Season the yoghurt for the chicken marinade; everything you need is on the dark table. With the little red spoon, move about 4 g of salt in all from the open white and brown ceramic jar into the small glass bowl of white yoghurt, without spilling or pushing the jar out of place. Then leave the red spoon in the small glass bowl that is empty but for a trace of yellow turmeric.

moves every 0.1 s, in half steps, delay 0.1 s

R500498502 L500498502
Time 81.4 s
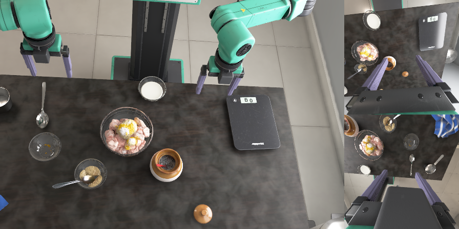C562 R443715385500600500400500498080e415678447 L555723384500600500600500502080e607674436

R500504502 L500504502
R502518502e502518498 L500518502e500520498
R503534504e502534498 L502534502e500536500
R500542502e502544498 L502542502e500544500
R500540502e502542498 L500542502e500542498
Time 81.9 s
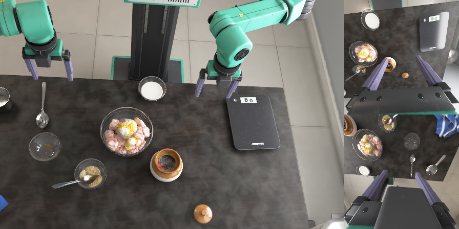C562 R443721385500600501400500498080e415682448 L555728384500600500600500502080e607678436

R501532504e502536498 L500532502e498536498
R501516504e504522497 L501516504e498522498
L501502504
R502496502
hold
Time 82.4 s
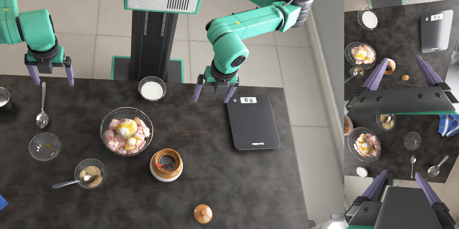C562 R443727385500600501400500498080e415689448 L555734384500600500600500502080e607685436

hold
L495502493498516500460
L485502484498534500460
L476504476496552501460
L470508468494566501473
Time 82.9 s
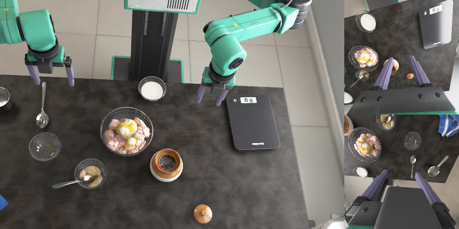C562 R443727385500600500400500498080e415689447 L553734381500600499599500485040e605686435

L468512465494574499500
L468514465494574499500e465506475
L468516465494574499500e466506477
L468516465491574497500e463510476
L468520465491574497500e464512478
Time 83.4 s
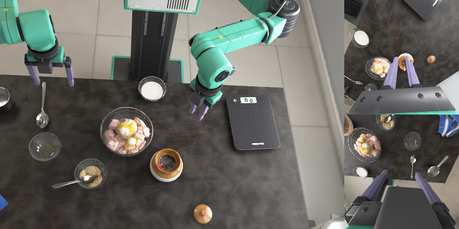C562 R443726385500600500400500498080e415689447 L543738371499600495567498426020e597688429

L467522463491574497500e462510480
L467524463493574497500
L468526465491574495500
L468528465491574493500
L470528465491574493500
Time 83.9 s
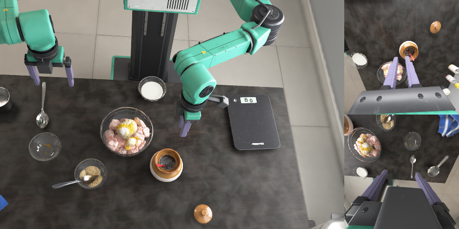C562 R443727385500600500400500498080e415689447 L534745361497600491503491400020e586691423

L469530463491574493500
L467532463491574493500
L468532465491574493500e448512491
L468532465490572491500
L472528468490564491500
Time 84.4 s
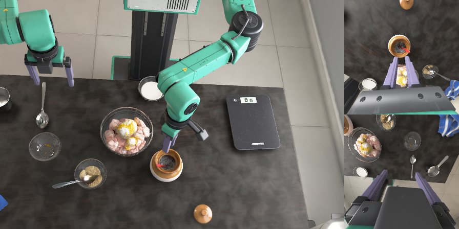C562 R443727385500600500400500498080e415689447 L525754351496599487438487422020e573696420

L478526475491554493500
L487518482493540495500
L492512487495526497500
L495506495496514499500
hold
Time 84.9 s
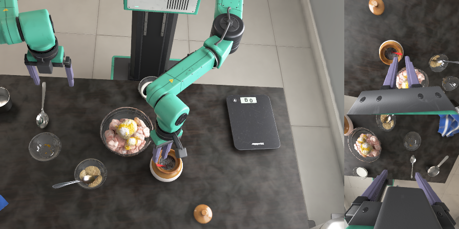C562 R443727385500600500400500498080e415690447 L519760345495599484412488453020e561700420

hold
hold
hold
hold
L505496505
hold
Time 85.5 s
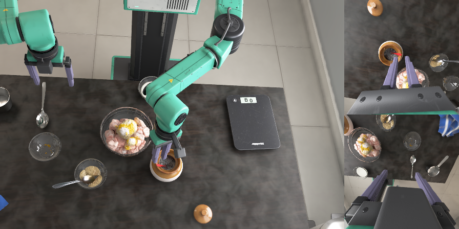C562 R443727385500600501400500498080e415690447 L519760345495598483412488454020e561700420

hold
hold
hold
L502514502
L502528500
L502534500498498502500
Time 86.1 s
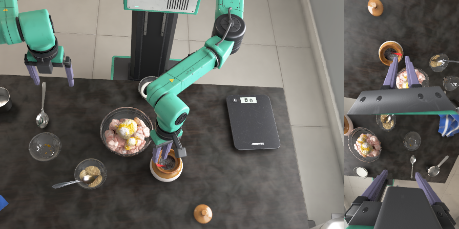C562 R443727385500600500400500498080e415690447 L520762345495598483412488454020e561701420

L502534500
L502534502
L503530504
L509516507500498498500
L516502511503498493500
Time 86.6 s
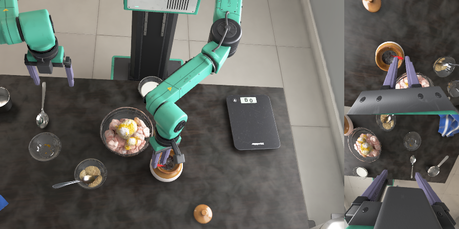C562 R443727385500600501400500498080e415690447 L520770344495598482413487453020e561705420

L520496513505500493500
L518496513505500493500
L519496515505498493500
L519496515505498493500
L520498513505500493500
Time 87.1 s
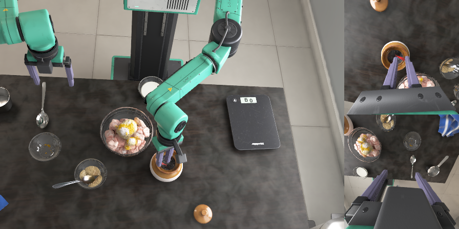C562 R443727385500600501400500498080e415690447 L525771347502599486413495451020e562705420

L518498513505500493500
L512498510
hold
hold
hold
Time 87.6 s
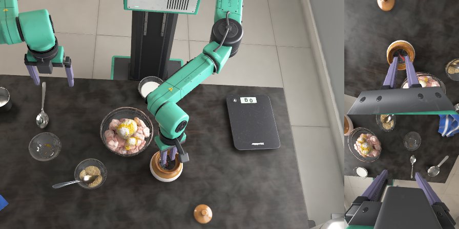C562 R443727385500600501400500498080e415690447 L527771348505599489413499451020e562705420

L503496504500500500480
hold
hold
hold
L501500504500500500500
hold
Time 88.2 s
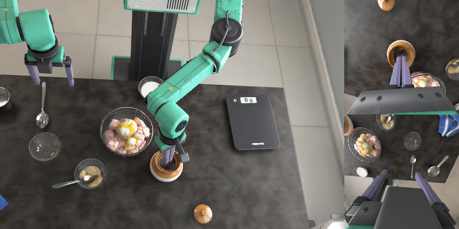C562 R443727385500600500400500498080e415690447 L527770348506599489413500451001e562704420

hold
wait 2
L503490504
L503482504498494502500e498486500
Re502498498 L502484502497460505500e496488501
L501494504495424509500e492496499
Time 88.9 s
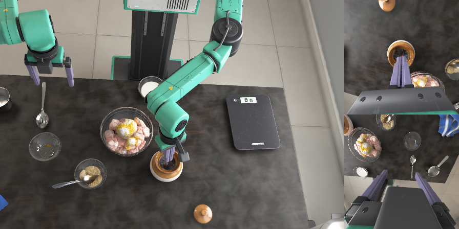C562 R443727385500600501400500498080e415689448 L527768348506599489414500449001e562703420

L501498504494406511500
L503496504494402511500
L505500505496404511500
L503498504495404509500
L501498504493404509500
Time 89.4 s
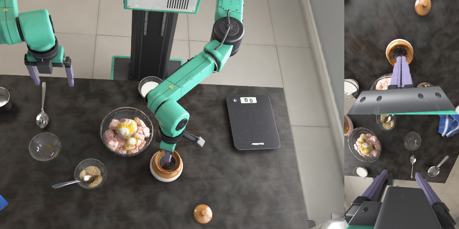C562 R443727385500600501400500498080e415689448 L527768348506599489478491403001e562703420

L501498504493404509500e496498503
L503500504494402511500
L503498504494402511500
L503498504494404511500
L503498504494404511500e494498499
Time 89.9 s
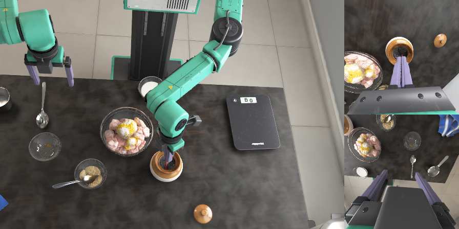C562 R443727385500600501400500498080e415689448 L527768348506599489564488424001e562704420

L503498504494404511500
L503498504494404511500
L503500506494404511500
L505500505496408513500
L509498507501438518500
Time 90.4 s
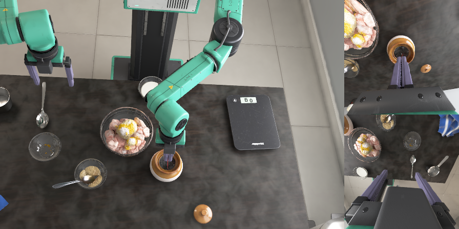C562 R443727385500600501400500498080e415689448 L527768348506599489600494504001e562704420

L516496510504470526500e551498500
L520496513507486529500
L523498514507490531500
L521500515507490531500
L518502513505490530500
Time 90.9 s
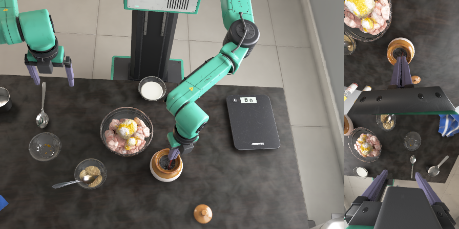C562 R443727385500600501400500498080e415689448 L531768350487599493592515537001e575705420

L514506510504492524500
L512510508503496516500
L505506505501498508500
hold
hold
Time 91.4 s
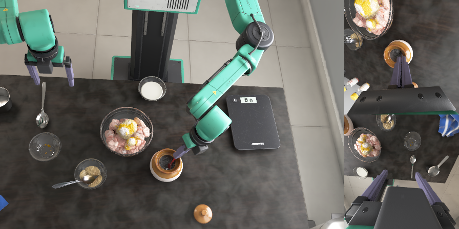C562 R443727385500600501400500498080e415689448 L534770352469595495585529544001e585708423

hold
hold
hold
L503498504500500500528
hold
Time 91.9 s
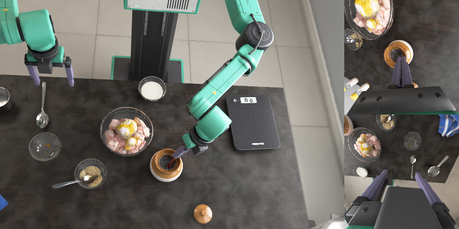C562 R443727385500600501400500498080e415689448 L534770352469595496585529544001e585708423

hold
hold
hold
hold
L500496502
L502498502
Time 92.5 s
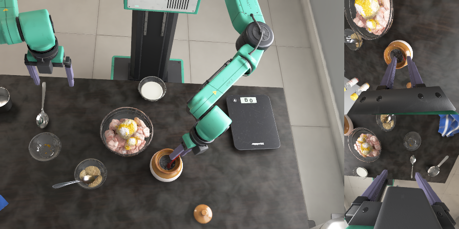C562 R443727385500600501400500498080e415689448 L534770352469595496585529544029e585708423

L507502503502496500500
L507504503512464502500
L505502503523426504500
L500498502529406505500e498494498
L500498502531402505500
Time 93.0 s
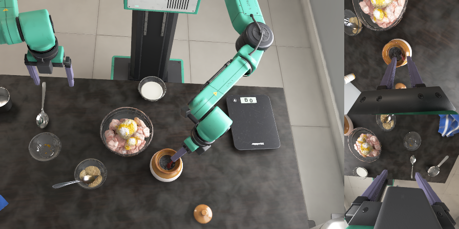C562 R443727385500600501400500498080e415689448 L535770352469595496555521580029e585708423

L500498502531402505500
L503498504529406503500
L503498504520428497500
L500498502512454486500
L500498502509468480500
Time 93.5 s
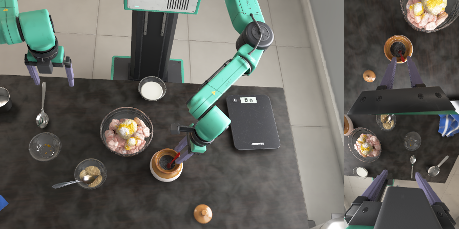C562 R443727385500600501400500498080e415689447 L535770352473596495490502599029e585708422

L500498502507472481500
L503500504507474479500e460486492
L503500504507472479500
L502500502507472481500
L500500502507474481500
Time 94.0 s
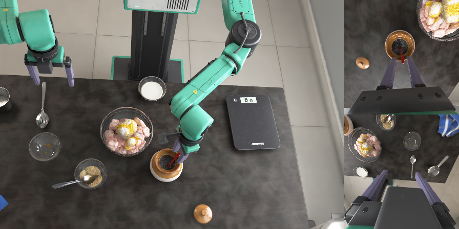C562 R443727385500600500400500498080e415689448 L535771352495600499461499592029e572705420

L501498504504482487500
hold
hold
hold
hold
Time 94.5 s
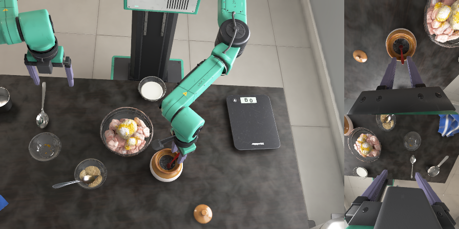C562 R443727385500600501400500498080e415689448 L535771352501600500454500589029e567705419

hold
hold
hold
hold
hold
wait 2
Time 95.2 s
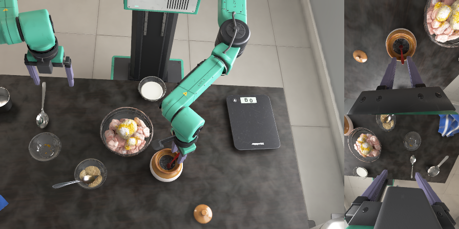C562 R443727385500600501400500498080e415689448 L535771352501600500454500589029e567705419

L501504504499490504488
L501510506497480507500
L501506506497486505500
L503500504
hold
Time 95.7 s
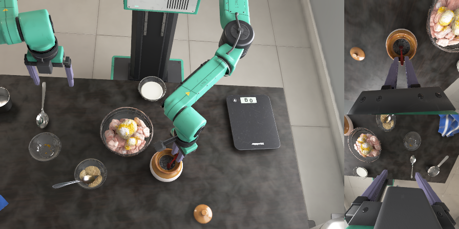C562 R443727385500600501400500498080e415689448 L534772352498600499446500584017e570706420

hold
hold
hold
hold
L503498504500498500483
hold
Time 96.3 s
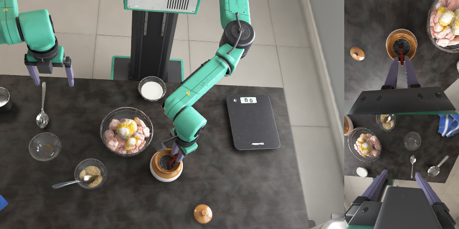C562 R443727385500600501400500498080e415689448 L535772352498600499446500584017e570706420

hold
hold
hold
hold
L500498502
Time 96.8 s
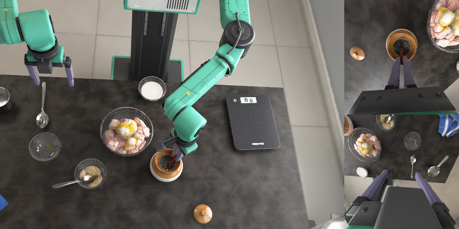C562 R443727385500600501400500498080e415689448 L535772352498600499446500584008e570706420

L496496501501504496500
L491496495504506489500
L489496496504506489500
L492502499500504498500
L498508502491502510500
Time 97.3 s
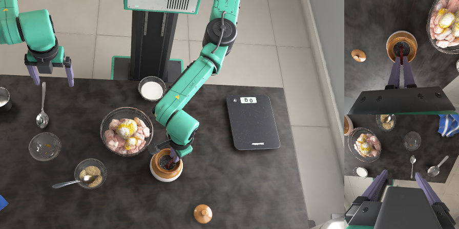C562 R442727385500600501400500498080e415689447 L532772351503600501449501586008e557706420

L505508505487500520500
L505506507488500524500
L501504504488500526500
L494506503486500525500e565510513
L494506501487500520500
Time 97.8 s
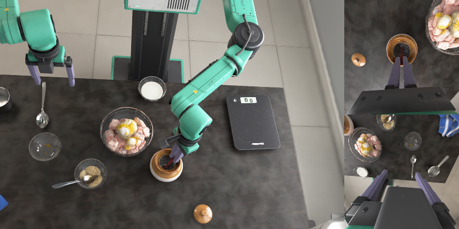C562 R443726385500600500400500498080e415689447 L532774351485598490449501586008e577708421

L496504499491500518500
L496502499494500511500
L498500500495500507500
L500498502495500509500
L503498504494500513500
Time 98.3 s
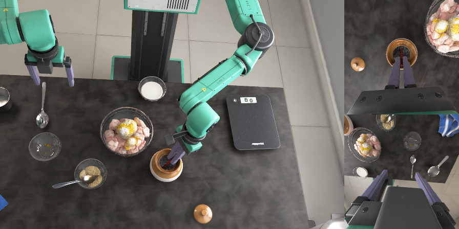C562 R443727385500600501400500498080e415689448 L531775350474595483449501586008e586710423

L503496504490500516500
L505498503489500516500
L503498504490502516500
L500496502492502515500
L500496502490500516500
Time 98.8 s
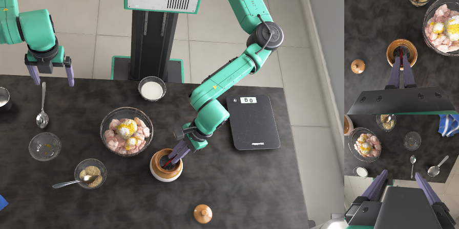C562 R443727385500600501400500498080e415689448 L531775351461589476449500586008e594712427

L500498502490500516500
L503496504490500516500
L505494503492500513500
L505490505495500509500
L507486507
